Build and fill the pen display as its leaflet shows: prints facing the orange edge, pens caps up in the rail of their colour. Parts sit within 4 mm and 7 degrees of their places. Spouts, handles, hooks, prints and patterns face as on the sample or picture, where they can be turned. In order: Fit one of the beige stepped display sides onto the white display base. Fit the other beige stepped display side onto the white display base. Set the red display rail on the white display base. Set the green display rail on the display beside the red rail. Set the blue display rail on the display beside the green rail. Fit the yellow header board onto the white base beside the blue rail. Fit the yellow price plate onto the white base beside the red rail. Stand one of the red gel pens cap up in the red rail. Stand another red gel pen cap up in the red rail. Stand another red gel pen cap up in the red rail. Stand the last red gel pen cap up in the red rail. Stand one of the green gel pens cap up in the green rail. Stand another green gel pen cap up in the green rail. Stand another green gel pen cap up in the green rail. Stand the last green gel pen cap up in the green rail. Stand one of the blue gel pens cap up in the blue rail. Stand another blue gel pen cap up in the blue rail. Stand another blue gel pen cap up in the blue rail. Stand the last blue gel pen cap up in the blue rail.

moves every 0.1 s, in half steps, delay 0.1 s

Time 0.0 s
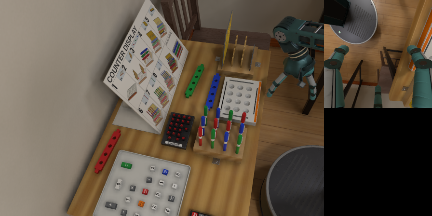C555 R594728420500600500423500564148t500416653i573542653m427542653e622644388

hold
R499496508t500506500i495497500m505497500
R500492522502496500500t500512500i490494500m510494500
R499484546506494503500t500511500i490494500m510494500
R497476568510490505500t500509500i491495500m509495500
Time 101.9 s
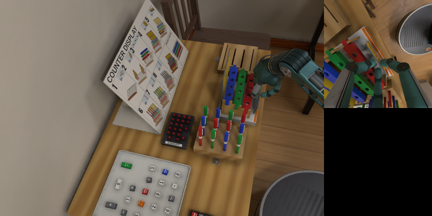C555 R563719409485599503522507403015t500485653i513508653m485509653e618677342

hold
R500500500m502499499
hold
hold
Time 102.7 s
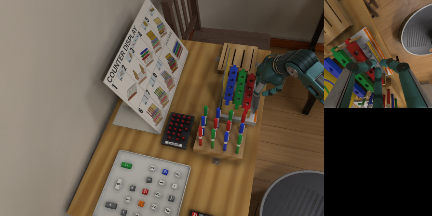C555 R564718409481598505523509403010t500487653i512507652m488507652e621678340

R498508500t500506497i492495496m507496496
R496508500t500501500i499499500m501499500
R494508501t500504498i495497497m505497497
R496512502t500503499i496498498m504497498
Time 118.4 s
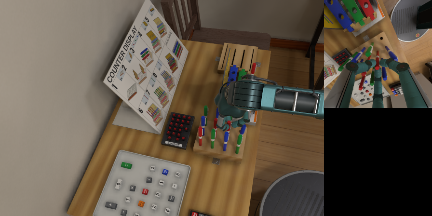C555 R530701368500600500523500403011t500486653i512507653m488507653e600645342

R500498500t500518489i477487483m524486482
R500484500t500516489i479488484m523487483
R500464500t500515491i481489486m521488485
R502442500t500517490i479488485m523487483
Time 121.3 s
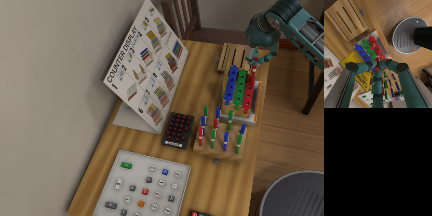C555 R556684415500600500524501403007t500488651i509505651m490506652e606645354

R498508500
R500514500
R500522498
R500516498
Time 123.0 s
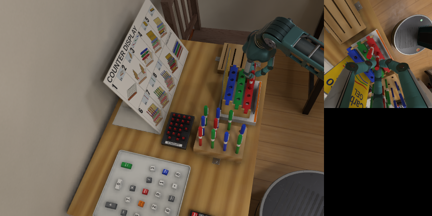C555 R556700415499600500524501403009t500486652i511506651m489506652e608646352

Rt500501500i499499500m502499500
R500498500t500499500i501500500m499500500
Rt500499500
R500498500t500498500i502501500m499501500
R500486502t500498500i502501500m498501500
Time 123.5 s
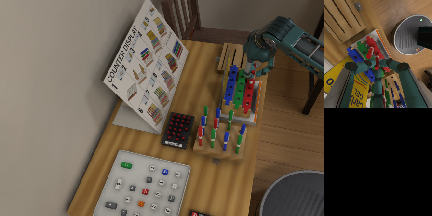C555 R556699415499600500524500403012t500485652i512507652m487507652e608646352

R498472500
R494462495i502501500m498501500
R490464485t500499500i502501501m498501500
R473476467i502501501
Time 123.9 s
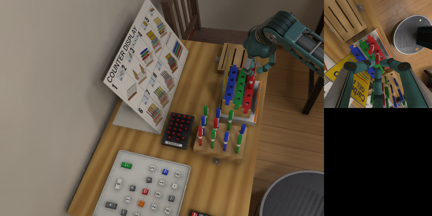C555 R556694414499600500524501403016t500483652i514508652m486508652e608646352

R458490445
R443496430
R436496419
R433494414
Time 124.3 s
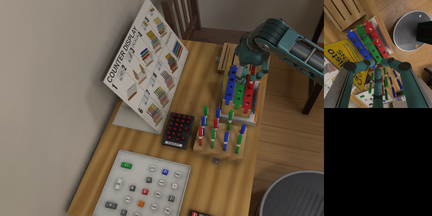C555 R546691403499600501524501403019t500482652i515509652m484509652e606646350

R433496414498502498500
R433496414
R433496414
R436496419
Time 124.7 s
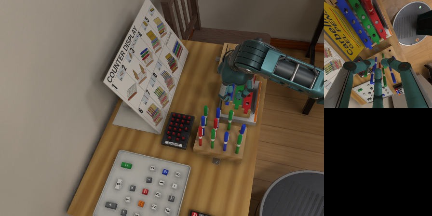C555 R532690385500600500523500403019t500482652i515509652m484509652e599644348

R443498428
R459508447
R475520469
R489536487
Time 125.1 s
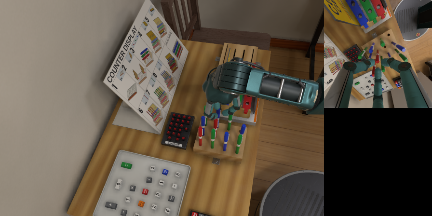C555 R522691372500600500523500403019t500482652i515509652m484509652e591642345

R498544498
R502544502
R500534502
R500518500
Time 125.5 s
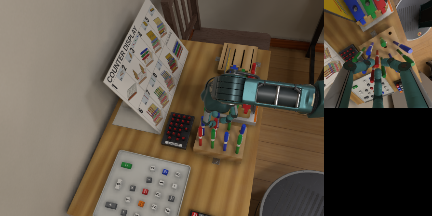C555 R521700371500600500523500403019t500482652i515509652m484509652e590642344

hold
hold
R500500500
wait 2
Rt500502500i498499500m502499500
R500502500t500504500i496498500m504497500
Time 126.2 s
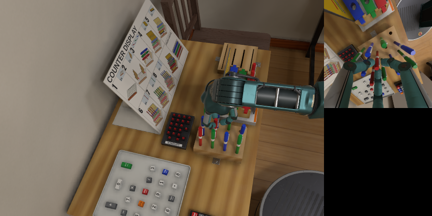C555 R521701371500600500523500403019t500482652i515509652m484509652e590642344

Rt500504500i496497500
Rt500504500i496497500m505497500
Rt500504498i494496497m507496497
R500496500t500514492i482489487m519489487
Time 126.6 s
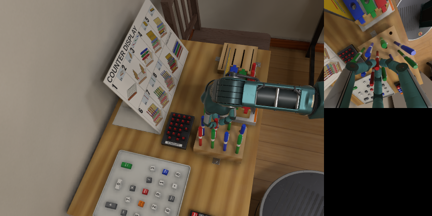C555 R521701371500600500523500403011t500486653i511506653m488507653e590642344

R500484500t500523485i472484477m529483476
R500466500t500522486i474485479m527484478
R500444500t500523486i473485479m529483477
R506434501t500524484i472484476m530482474
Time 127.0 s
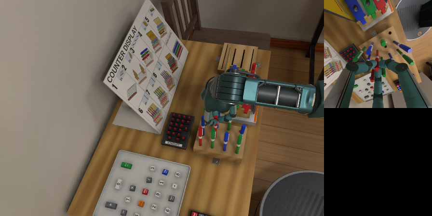C555 R521697371500600500523500403007t500488651i509505651m490506652e590642344

R526444501t500520488i477486482m526485480
R552466502t500522486i474485479m529483476
R580482502t500525483i471483475m532481472
R598490506t500528481i468481471m535480468
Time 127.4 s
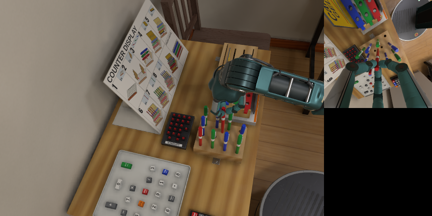C555 R528687371500600500523500403006t500488651i509505651m490506652e594643344

R604492521
R598490539
R580488565t500526483i471483475m532481471
R557488587500498498500t500520487i477486482m527484478
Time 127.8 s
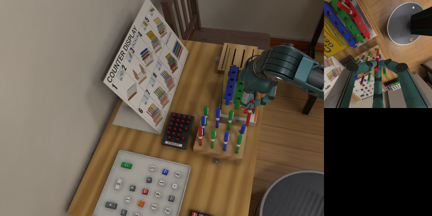C555 R549684377499600500523500403006t500488651i509505650m490506652e611647342

R531490602t500520488i478487483m526484479
R511490606
R498492598t500523486i474485480m529482476
R493496582t500526483i471483475m532481471
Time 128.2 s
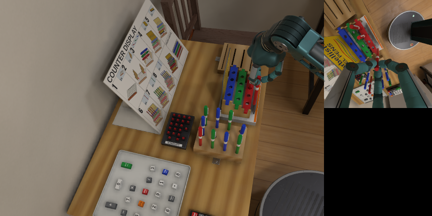C555 R555682399500600499524499403006t500488651i509505651m490506652e610646347

R494506554t500528480i468481471m534479467
R497514528t500526483i471483475m532480471
R499512508t500521488i477486483m526483479
Rt500520488i478487484m525484480
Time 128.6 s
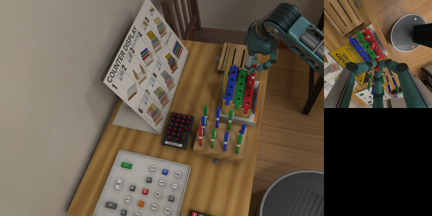C555 R554684407500600499524499403006t500488651i509505651m490506652e607646351

Rm526484479
Rm526484480
Rm525484480
Rm525483480
Rm525483480
Rm525483480
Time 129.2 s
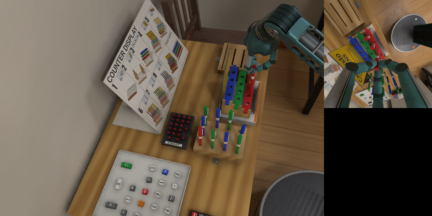C555 R554684407500600500524500403007t500488651i509505651m490506652e607646350

Rm525483479
Rm525483479
Rm525483479
R496506500m525483479
R494510497i478487484m525483479
R494510497i478487484m525483479
R498508500i478487484m525483479
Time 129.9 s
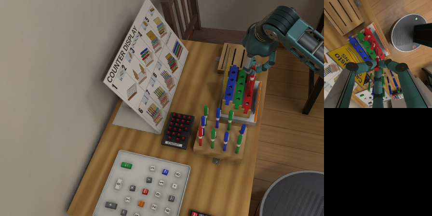C555 R553685407500600500524500403007t500488651i509505651m489506652e607646350

R500514500i478487484m525483479
R500522500i478487484m525483479
R500516498m525483479
R500506498m525483479
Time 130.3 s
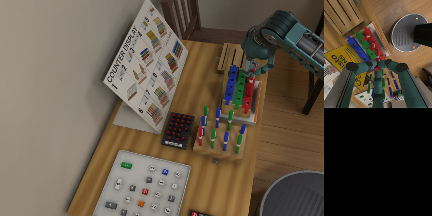C555 R553689407500600500524500403007t500488651i509505651m489506652e608646350

R500500500m525482479
Ri479487484m525482479
R500502500t500518490i481488487m523484482
R502512500t500514493i487491492m518486487
R502524500t500511495i491493495m514488490
R504536502500500502500t500509496i493495496m511490492
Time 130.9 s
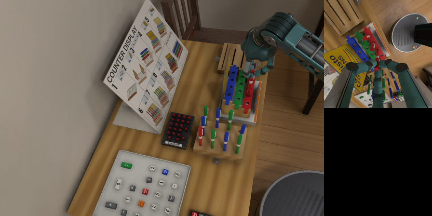C555 R553690407500600500524500403007t500487651i509505651m489506652e608646350

R506546503t500508496i495496497m509491493
R504542500502498502500t500507497i497497498m508492494
R502530500t500506497i498497499m507492495
R500516500t500505497i498498498m507493495
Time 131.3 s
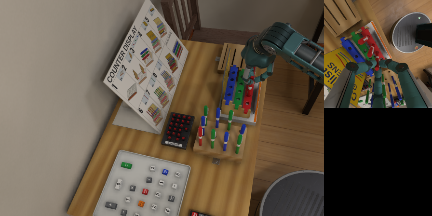C555 R554698407499600500524500403009t500487652i510506652m489506652e610646349

Ri498498498m506493495
Ri498497499m507493496
Ri497497499m507493496
Rt500505498i498498499m505494497
R500500500t500502500i499499500m502498499
Rt500499500i501500500m499500500
Rt500499500i501501500m499501500
R500498500t500498499i502501499m499501499
R500484500
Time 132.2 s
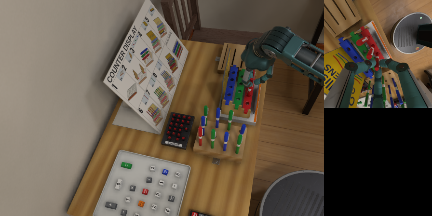C555 R554700407499600501525501403012t500485652i511507652m487507652e610646348

R498470500
R496464496
R492466485t500499501i502501501m498501501
R482478462i503502501
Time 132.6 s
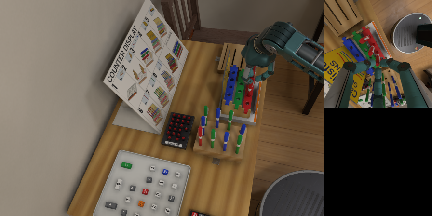C555 R554694406499600501525501403014t500484651i513507651m487508651e610646348

R470492441498502500500t500499501m498501501
R458502421t500499501
R447502412
R437502411
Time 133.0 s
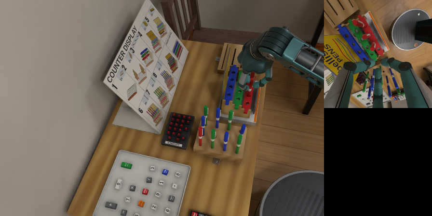C555 R548692396499600500524500403018t500482652i515509652m485509652e609646346

R430502416
R424502424
R417502431498502498500
R410502440
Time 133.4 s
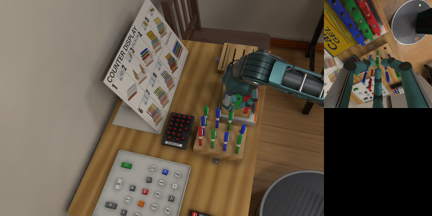C555 R534693378499600500524501403019t500482653i516509652m485509652e601645344

R407502448
R414502457
R427504466
R454516479
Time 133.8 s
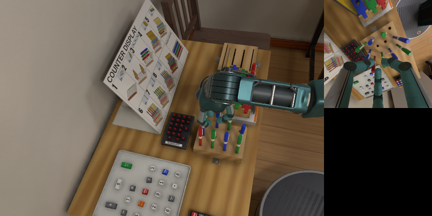C555 R513693367501600500523500403019t500482653i516509652m485509652e581638343

R477530490
R492536497
R498530500
R500518500
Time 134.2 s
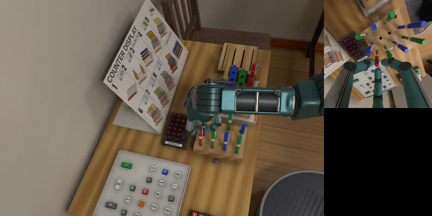C555 R508699364500600500523500403019t500482653i516509652m485509652e578636343

hold
R502504500i501501501
hold
Ri502501501
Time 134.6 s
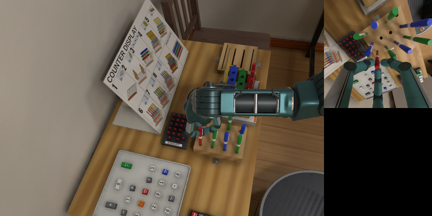C555 R508701364500600500523500403018t500482653i514508652m485509652e578636343

hold
Rt500503500i499500501m502499500
R502504502t500506500i497498501m504498501
R504506502m504498500
Rt500505500i496498500m505497500
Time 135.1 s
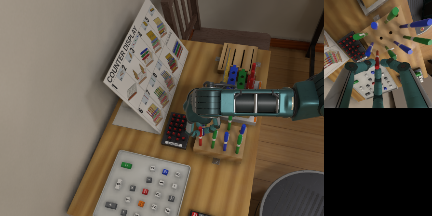C555 R508701365500600500523499403014t500485653i513507652m486508653e578636343

Rt500508496i490494494m511494494
Rt500516490i481489486m520488486
R500498500t500519488i477487483m524486482
R500484500t500513493i485491490m516491489
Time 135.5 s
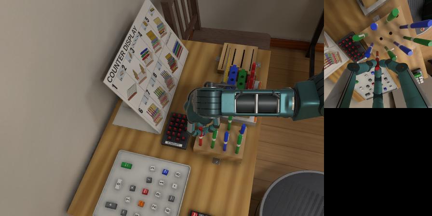C555 R509701365500600500523500403008t500488652i510506652m489507652e578636343

R500466500t500513493i485491490m517490489
R500438500t500514492i484490489m518489488
R500416500t500515491i483490488m519489487
R500400500t500516491i481489487m521488486
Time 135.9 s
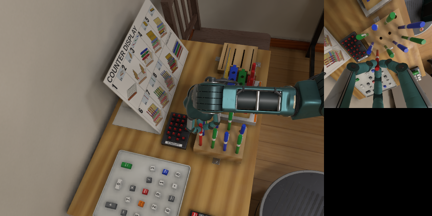C555 R509695365500600500523500403007t500488652i510506651m489507652e579636343

R498394500t500519489i478487484m524486482
R498392500t500522486i475485480m527484478
R500394502t500523485i474485479m528483477
R509408507
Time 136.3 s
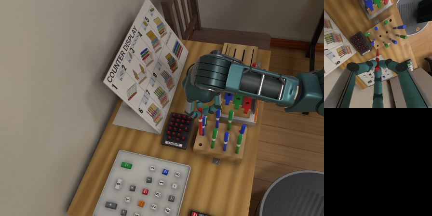C555 R509671365500600500523500403007t500488652i509505651m489506652e574634343

R520428516t500524485i473484478m529483476
R539462530t500524484i472484477m530482475
R555492546t500519488i478487483m525485481
R568520558t500518489i479488485m524486483
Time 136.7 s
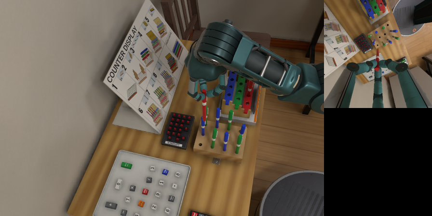C555 R512658368500600500523500403006t500489651i509505651m489506652e574633345

R576532562t500517490i480488486m522487484
R580536565t500518489m523486483
R582536565i479488485m523486483
R580536565502498500500
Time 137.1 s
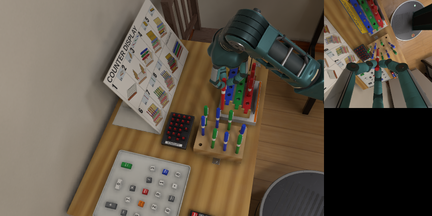C555 R528663380500600499523499403007t500488651i509505651m489506652e586640349

R578538565
R576538562
R572540558
R552548542
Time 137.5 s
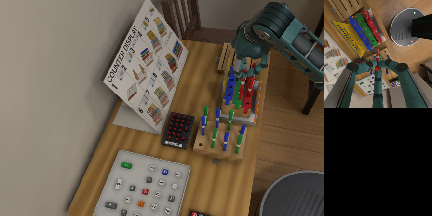C555 R544671393500600500524500403007t500488651i509505651m489506652e601644350

R528554523
R509550507
R502540500t500519489m523485483
R500524500
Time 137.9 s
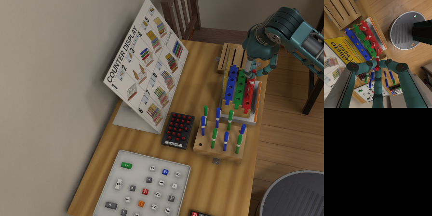C555 R552681399500600500524500403007t500488651i509505651m489506652e608646348

Rm523485483
Rm523485483
Rm523485483
Rm523485483
